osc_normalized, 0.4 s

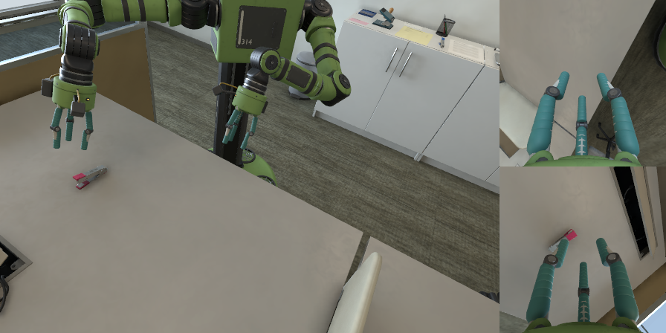R 464 -545 146, 31 -26 -91, 65 -65 40, 50. L 462 -141 121, 35 -36 -87, -93 -1 -37, 50. Camera 1090 -323 647, -68 26 -69, 24 96 13

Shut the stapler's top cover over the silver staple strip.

done
